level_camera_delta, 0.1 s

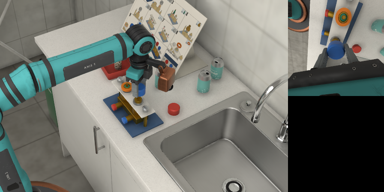R 1 1176 1216, 0 100 0, 47 0 89, 47. Camera 1335, 1 71 71, 100 -2 0

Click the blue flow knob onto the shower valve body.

R498504499500500500488
